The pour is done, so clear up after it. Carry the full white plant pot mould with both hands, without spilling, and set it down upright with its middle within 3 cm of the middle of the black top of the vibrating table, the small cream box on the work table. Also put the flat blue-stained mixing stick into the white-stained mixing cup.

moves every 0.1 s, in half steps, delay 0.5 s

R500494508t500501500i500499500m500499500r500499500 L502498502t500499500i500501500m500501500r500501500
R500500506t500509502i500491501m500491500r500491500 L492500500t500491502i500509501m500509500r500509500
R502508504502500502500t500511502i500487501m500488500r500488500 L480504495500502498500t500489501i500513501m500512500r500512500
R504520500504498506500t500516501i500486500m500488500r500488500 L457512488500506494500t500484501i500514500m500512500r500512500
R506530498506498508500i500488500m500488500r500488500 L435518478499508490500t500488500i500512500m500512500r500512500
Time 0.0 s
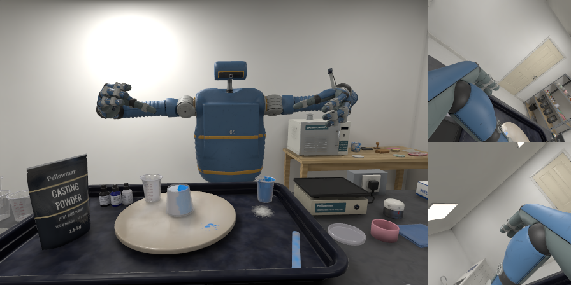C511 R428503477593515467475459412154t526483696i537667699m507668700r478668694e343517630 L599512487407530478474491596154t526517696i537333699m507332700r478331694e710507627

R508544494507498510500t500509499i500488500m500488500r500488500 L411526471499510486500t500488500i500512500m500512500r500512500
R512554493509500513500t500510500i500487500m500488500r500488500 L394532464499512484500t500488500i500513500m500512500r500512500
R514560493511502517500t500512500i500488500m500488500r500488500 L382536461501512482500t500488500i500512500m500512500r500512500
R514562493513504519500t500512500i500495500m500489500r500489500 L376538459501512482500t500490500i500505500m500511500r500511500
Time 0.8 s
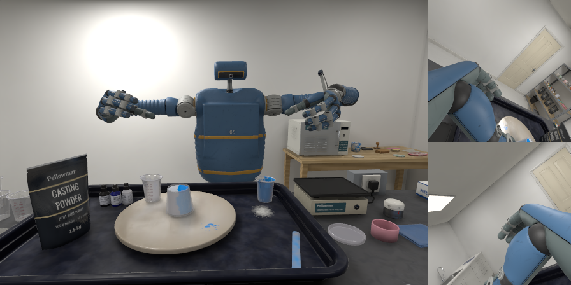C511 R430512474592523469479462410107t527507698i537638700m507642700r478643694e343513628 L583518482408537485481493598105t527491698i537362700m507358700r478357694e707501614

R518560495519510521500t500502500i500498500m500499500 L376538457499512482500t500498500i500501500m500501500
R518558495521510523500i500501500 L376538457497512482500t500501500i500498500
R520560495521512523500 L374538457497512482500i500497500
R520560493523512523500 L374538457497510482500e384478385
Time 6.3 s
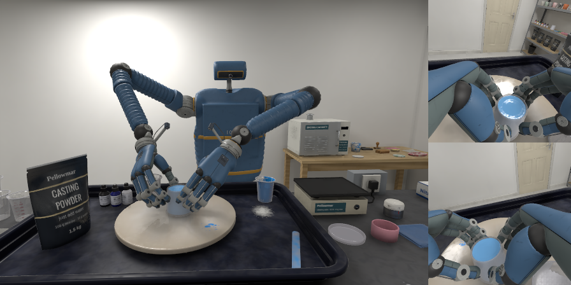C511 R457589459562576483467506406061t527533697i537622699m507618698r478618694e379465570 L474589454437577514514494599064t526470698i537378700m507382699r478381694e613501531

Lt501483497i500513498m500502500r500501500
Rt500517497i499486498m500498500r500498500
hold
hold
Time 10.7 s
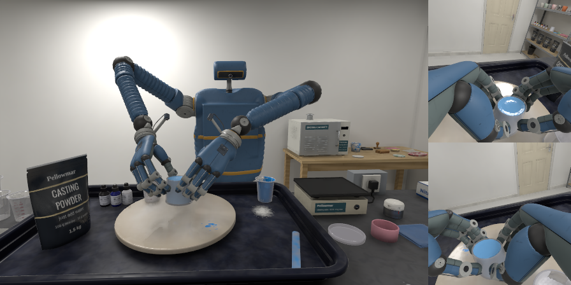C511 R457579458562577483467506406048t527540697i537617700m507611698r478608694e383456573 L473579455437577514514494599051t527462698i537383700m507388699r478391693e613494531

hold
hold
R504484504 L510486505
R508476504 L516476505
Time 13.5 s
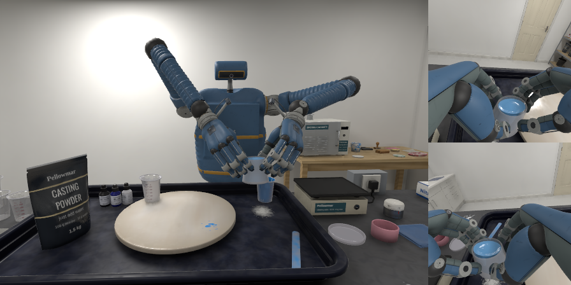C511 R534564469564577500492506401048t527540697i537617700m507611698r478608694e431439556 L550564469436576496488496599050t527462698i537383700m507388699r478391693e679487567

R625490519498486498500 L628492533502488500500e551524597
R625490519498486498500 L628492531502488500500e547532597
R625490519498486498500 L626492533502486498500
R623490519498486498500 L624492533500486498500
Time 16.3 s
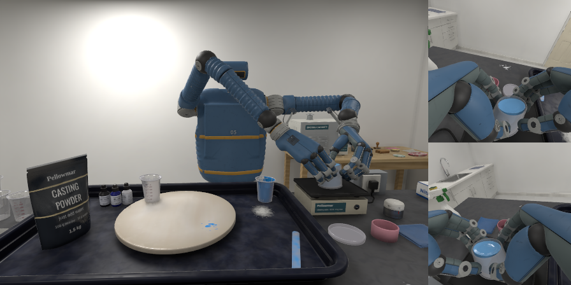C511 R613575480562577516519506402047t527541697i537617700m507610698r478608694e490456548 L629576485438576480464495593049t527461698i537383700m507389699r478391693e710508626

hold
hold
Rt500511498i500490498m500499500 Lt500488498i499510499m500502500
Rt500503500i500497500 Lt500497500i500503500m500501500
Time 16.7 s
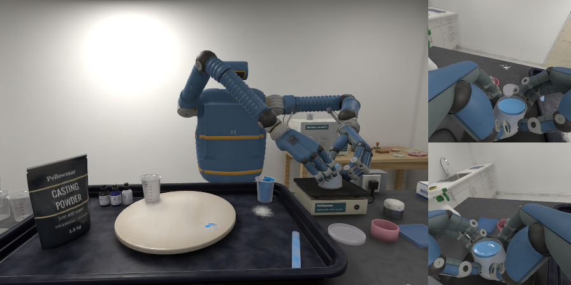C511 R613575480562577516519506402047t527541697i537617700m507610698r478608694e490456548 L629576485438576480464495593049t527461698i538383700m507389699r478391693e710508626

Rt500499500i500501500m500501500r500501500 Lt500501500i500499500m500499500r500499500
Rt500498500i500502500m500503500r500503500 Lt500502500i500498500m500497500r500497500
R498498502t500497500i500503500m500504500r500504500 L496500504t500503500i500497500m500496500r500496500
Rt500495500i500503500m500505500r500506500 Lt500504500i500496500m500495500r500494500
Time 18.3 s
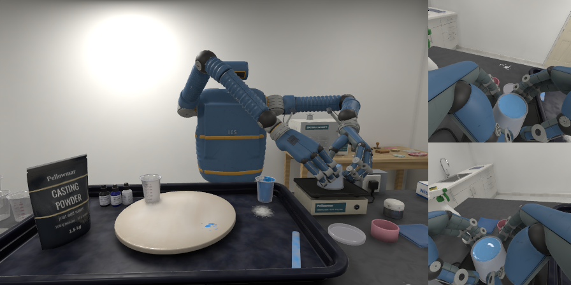C511 R612575480562577516519506402088t526518698i537632700m507632699r478633694e490456548 L629576485438576480464495593089t526482698i537368700m507368699r478367694e710509626

R427414482 L557382555
R433418482 L553390553
R441426485 L549400547502502500500
R453440487 L538420538
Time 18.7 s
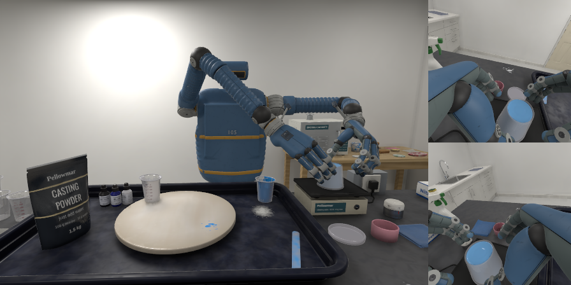C511 R605569478562577516518505402109t526508698i537643700m507643699r478643694e482451548 L638567488439576480463495593110t526493698i537358700m507357699r478357694e711513635

R463454490 L528438528
R476472495 L515464519
hold
hold
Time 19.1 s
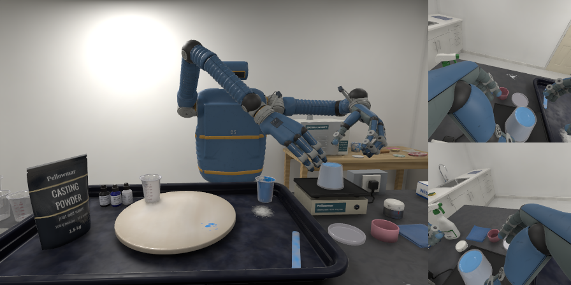C511 R593555475563576515518505402109t526508698i537643700m507643699r478643694e472442553 L648549496439576479463495593110t526493698i537358700m507357699r478357694e711519645

hold
hold
hold
L496494502
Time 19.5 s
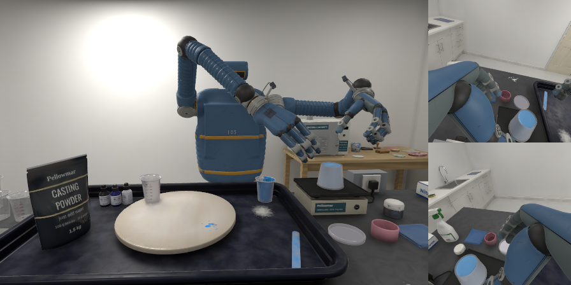C511 R587548473562577516518506402109t526508698i537643700m507643699r478643694e467438556 L654538501439576479463495593110t526493698i537358700m507357699r478357694e710521647

R494496504 L494494502
R492496504 L492494502
hold
hold
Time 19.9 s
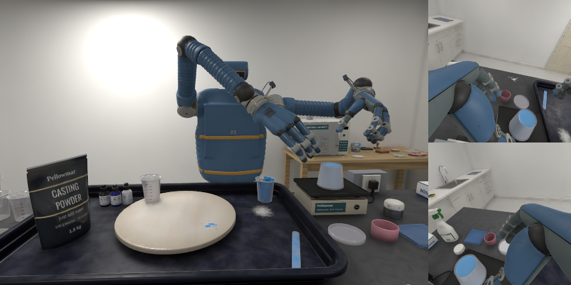C511 R587547472562577516519506402109t526508698i537643700m507643699r478643694e467437556 L654538502439576480463494593110t526493698i537358700m507357699r478357694e710521647

hold
hold
hold
hold
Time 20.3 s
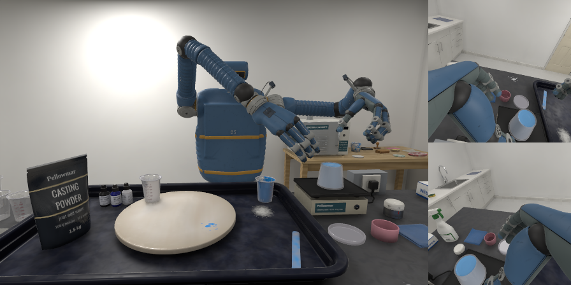C511 R586547473562577516519506402109t526508698i537643700m507643699r478643694e467437556 L654537502438576480463494593110t526493698i537358700m507357699r478357694e710521647

hold
Rt500499500i500501500
Rt500495501i498506501m500485497r500494499
Rt500487501i494514501m501458479r499468489
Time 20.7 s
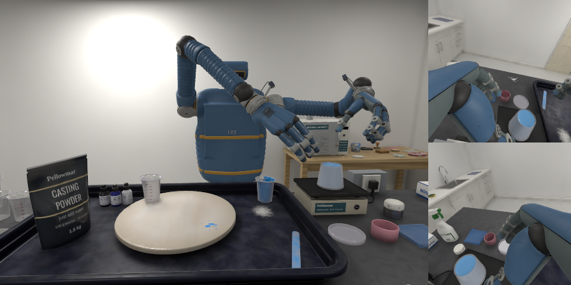C511 R586547473562577516519506402109t526508698i537643700m507643699r478643694e467437556 L653537502439576480463494593110t526493698i537358700m507357699r478357694e710521647

Rt500482500i491519499m503434445r501433460
Rt501482498i493511498m503450435r504432425
Ri496509497m503475453r506463433
Rm501494480r502490460
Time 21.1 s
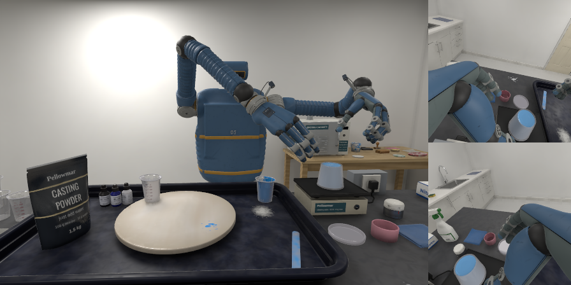C511 R586547473562577516519506402110t526507698i537643700m507643699r478643694e467437556 L653537502439576480463494593110t526493698i537358700m507357699r478357694e711521647

Rt500498499m500497490r500499488
Rm500499493r500499494
Rm500500495
R498498500t499513502i499484503
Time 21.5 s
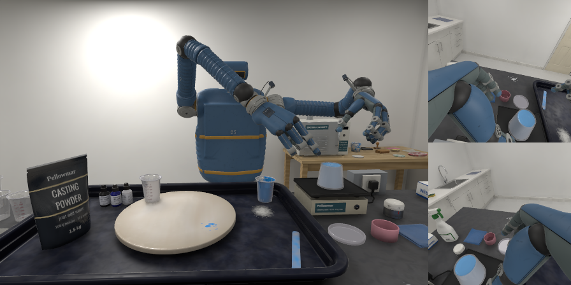C511 R586547473562577516518506402106t526488698i528662699m509576645r480574649e467437556 L653537502439576480463494593110t526493698i537358700m507357699r478357694e710521647

R496502498498498502500t499519502i499480503
R494506492498498504500t500517501i500483501
R493510488498498506500t500512500i500490500
R491514481496496508500t500512500i500490500
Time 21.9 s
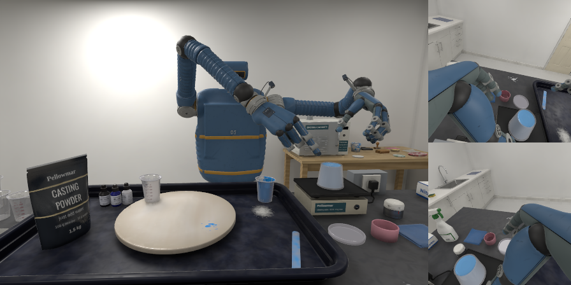C511 R586547473562577516518506402109t527483696i527667697m510570621r482564609e467437556 L653537502439576480463494593110t526493698i537358700m507357699r478357694e710521647

R487520477495496512500t500515500i500488500
R485526473493496514500t500512500i500489500
R486528467493496516500t500510500i500489500
R484534463491494518500t500509500i500488497
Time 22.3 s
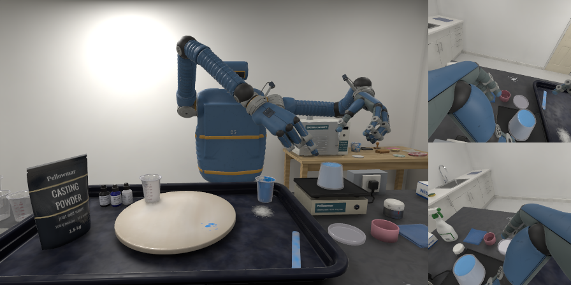C511 R586548472561577516519505402082t526500698i526647700m510570620r482564607e467438556 L653537502439576480463494593110t526493698i537358700m507357699r478357694e710521647

R482536459491494518500t500509496i501488491
R481540455489494519500t501509492i503488483
R481540455489494519500t502509486i503491482
R481542455489494519500i502497491
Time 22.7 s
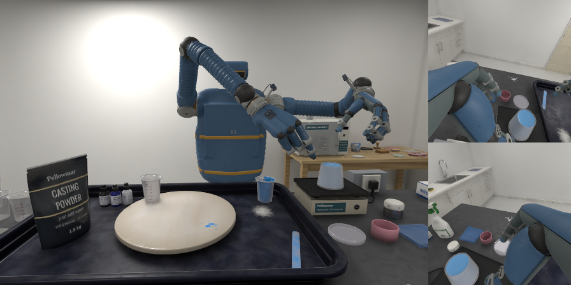C511 R584551468556581516521505402060t527516698i526634700m510570620r482564607e471439555 L653537502439576480463494593110t526493698i537358700m507357699r478357694e711521647

R483542455487494519500t500500497i501499496
R483542455487494519500t500503494
R481544455487494519500t501504495i500499500
R481542455487492519500t500506497i500496499m500500497r500501497
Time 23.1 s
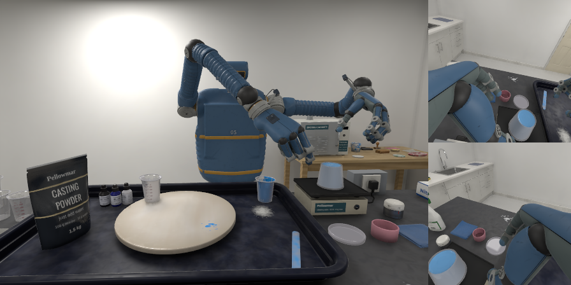C511 R581558461547587515525503403039t527529694i528616690m510570620r482564607e478443554 L653537502439576480463494593110t526493698i537358700m507357699r478357694e711521647

R481542455487492519500t501501496i500500499m501500500r500501500
R481542455487492517500t500501500i500498499m500500499r500500499
R481542455487492517500t501499498i500502500m500500502r500499502
R481544455487492517500t500500499
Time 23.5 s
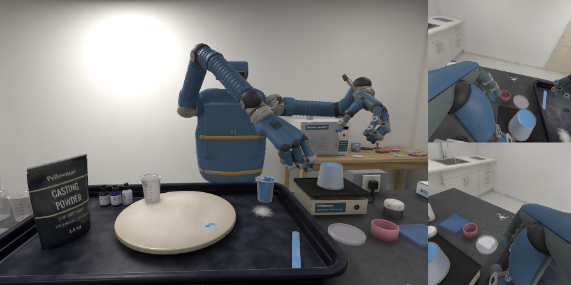C511 R578566453537592512529501404031t528534684i530612679m510570620r482564607e485448551 L653537502439576480463495593110t526493698i537358700m507357699r478357694e710521647

R480544457487492517500t501500497r500500501
R481544455487492517500t500500498
R480544457487490517500
R481544455487490515500
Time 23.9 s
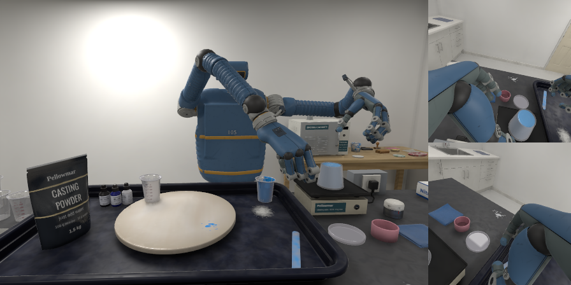C511 R574574445526596509534500406026t529538678i530611678m511570619r482565606e491455549 L653537502439576480463495593110t526493698i537358700m507357699r478357694e710521647

R481544455487490515500
R480542457487490513500
R480540459489490511500
R482536463489492509500
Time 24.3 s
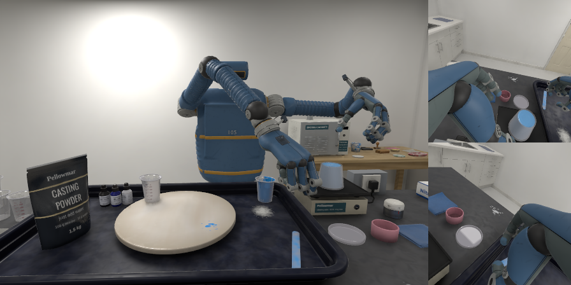C511 R571582437515599505539498408027t530538676i530612678m511570620r482564607e495464546 L653537502439576480463495593110t526493698i537358700m507357699r478357694e710521647

R482532467
R484526471
R485520477
R485516483
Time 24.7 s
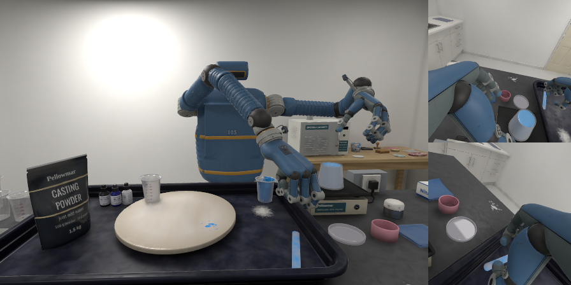C511 R568590429506600501545498411027t530538676i530612678m511570620r482565607e498474542 L653537502439576480463495593110t526493698i537358700m507357699r478357694e710521647

R487512487
R490506491
hold
hold
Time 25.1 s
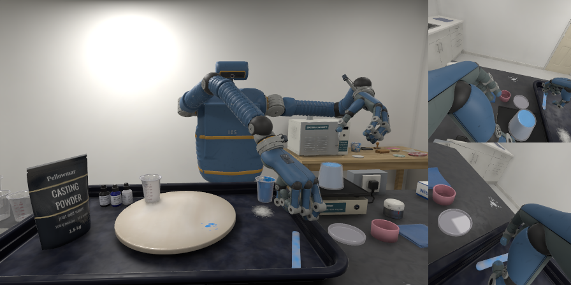C511 R565596422501600498549497413027t529538676i530612678m511570620r482565607e498484539 L653537502439576480463495593110t526493698i537358700m507357699r478357694e710521647

hold
hold
R496506504
R496516504
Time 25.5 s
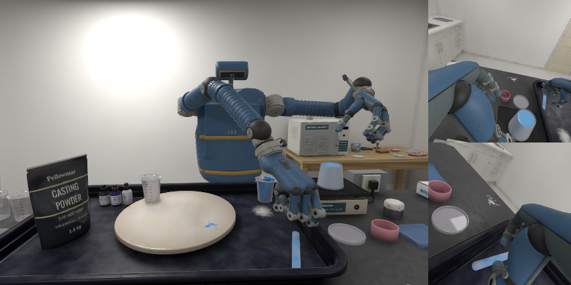C511 R563598419502600497549496413027t529538676i530612678m511570620r482565607e497488537 L653537502439576480463495593110t526493698i537358700m507357699r478357694e710521647

R496530504500502498500
R496540502
R496548502
R496554504
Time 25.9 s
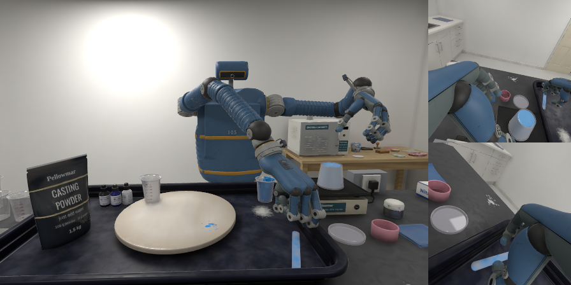C511 R563599419502600496549496413027t530538676i530612678m511570620r482565607e497488537 L653537502439576480463494593110t526493698i537358700m507357699r478357694e710521647

R496550504
R496542504
R496528504
R496520506
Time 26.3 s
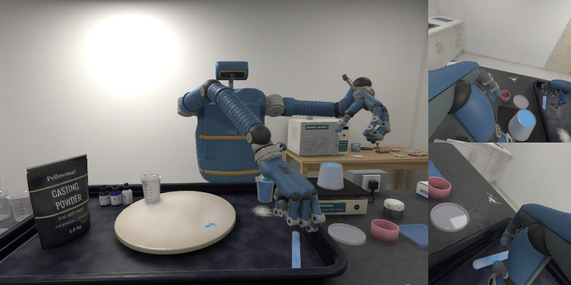C511 R563603419502600497548496412027t529538676i530612678m511570620r482565607e497492537 L653537502439576480463494593110t526493698i537358700m507357699r478357694e710521647

hold
hold
hold
hold
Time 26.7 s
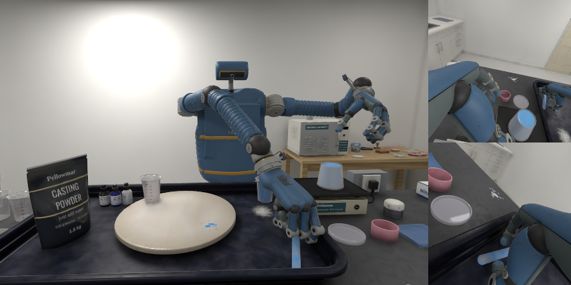C511 R563612418502600497548496412027t529538676i530612678m511570620r482565607e497499535 L653537502439576480463494593110t526493698i537358700m507357699r478357694e710521647

hold
R496498504
hold
Rt500501500
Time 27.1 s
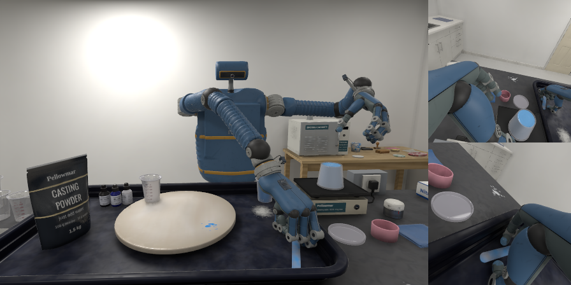C511 R563615418502600497548496412027t529538676i530612678m511570620r482565607e497501535 L653537502439576480463495593110t526493698i537358700m507357699r478357694e710521647

hold
hold
R496500504
R496502504
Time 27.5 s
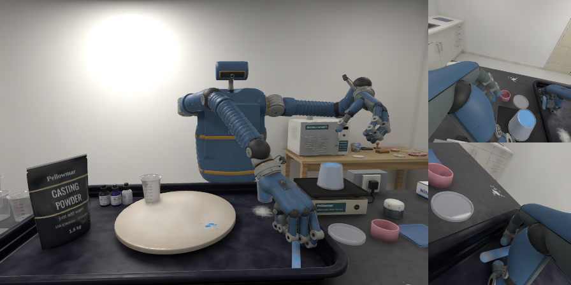C511 R563615418502600497548496412027t530538676i530612678m511570620r482565607e497501535 L653537502439576480463494593110t526493698i537358700m507357699r478357694e710521647

hold
hold
R496502506t500503501i500496501
Rt500504501
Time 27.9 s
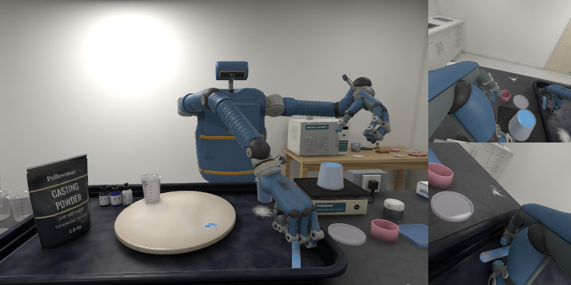C511 R563615418502600497548496412026t530539676i530612678m511570620r482565607e497501535 L653537502439576480463494593110t526493698i537358700m507357699r478357694e710521647

R494500506i501495500
Rt500507500i501495500
Ri501495500
Ri500495500
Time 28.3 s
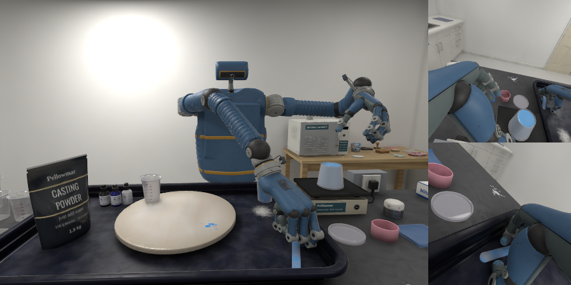C511 R563615418502600497548496412026t530539675i531612678m511570620r482565607e497501535 L653537502439576480463495593110t526493698i537358700m507357699r478357694e710521647

R496498506i500495500
Rt500501500i500495500
Rt500502500i501495500
R496500506t500503500i501495500
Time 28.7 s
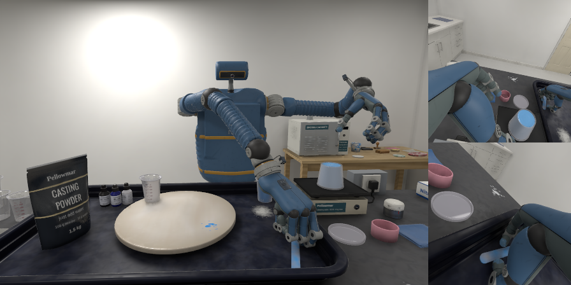C511 R563615418502600497548496412019t530543676i531606678m511570620r482565607e497501535 L653537502439576480463494593110t526493698i537358700m507357699r478357694e710521647

Rt500504500i501495500
Rt500504500i500496500
Rt500500499i500499500m500500499
Rt501502499i500498499m500500496r500500496
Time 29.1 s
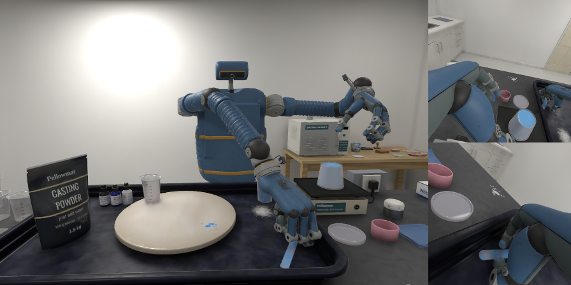C511 R563615418503600496548496412011t530548676i532600678m511570620r482565607e497500535 L653537502439576480463494593110t526493698i537358700m507357699r478357694e710521647

Rt501503498i500498498m500499495r500500495
R494500506t501505499i500496499m500499495r500500495
R492500508m500500495r500500495
R490500507500498500500m500500495r500500495
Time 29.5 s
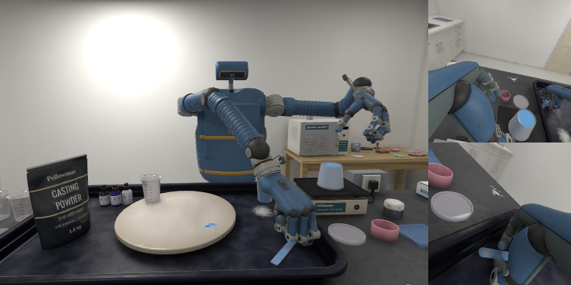C511 R563615418503600496548496412007t529550676i533596679m511570620r482565607e497500535 L653537502439576480463494593110t526493698i537358700m507357699r478357694e710521647

R487500509500494500500m500500495r500501495
R485500509500490500500t501504499i501496499m500500495r500501496
R483500509500488500500t500504499m500500495r500501496
R481500509500486500500m500500495r500501496
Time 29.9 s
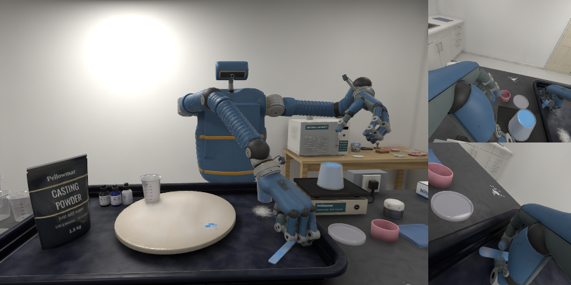C511 R563615418503600496548496412006t529550676i532595678m511569615r482565602e497500535 L653537502439576480463494593110t526493698i537358700m507357699r478357694e710521647

R481500509502484500500
R485500509502484500500m500501497r500502498
R488500507502486500500
Rt500504499i500496499m500502498r500502498
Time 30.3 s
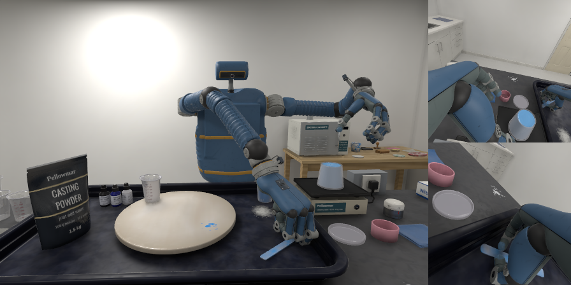C511 R562615419503600496550495414004t530552676i533594678m511570608r482566596e495499535 L653537502438576480463494593110t526493698i537358700m507357699r478357694e710521647

hold
hold
hold
R496494506
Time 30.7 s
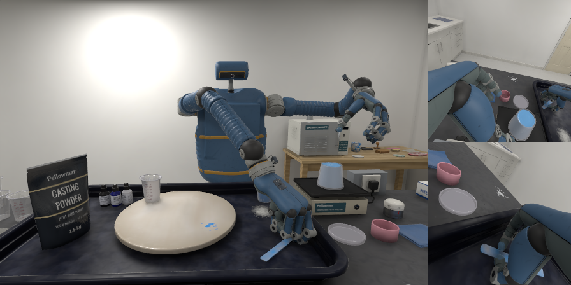C511 R560615419502600496557496418004t530552676i533594678m511570603r482567592e490500533 L653537502438576480463494593110t526493698i537358700m507357699r478357694e710521647

R496488506
R496482506
R496474506
R496468506
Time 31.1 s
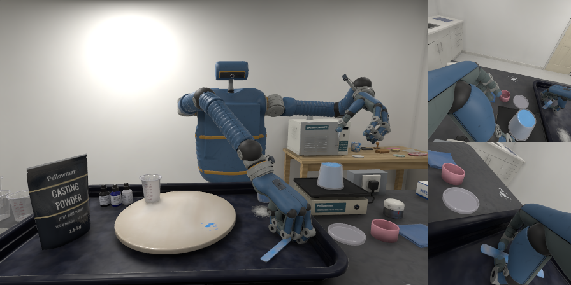C511 R559615420503600497560496420005t530552676i532593678m511572601r482569590e488501532 L653537502438576480463494593110t526493698i537358700m507357699r478357694e710521647

R496466508
R495460510
R493454512
R491448514
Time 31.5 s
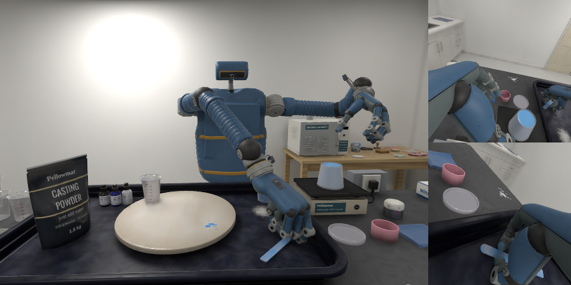C511 R559614420503600497560496420005t529552676i532593679m511572601r482569590e487499532 L653537502439576480463494593110t526493698i537358700m507357699r478357694e710521647

R491444516
R491448516
R491454516
R491468512
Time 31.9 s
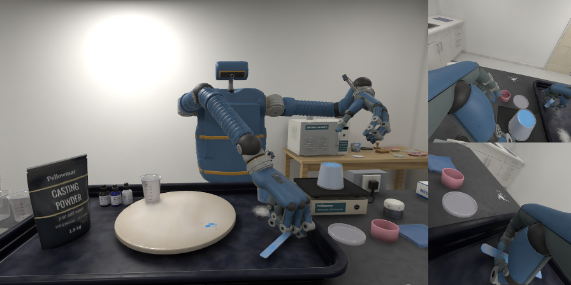C511 R559609420503600497560496420005t529552676i532593679m511572601r482569590e487495532 L653537502439576480463494593110t526493698i537358700m507357699r478357694e710521647

hold
hold
hold
hold
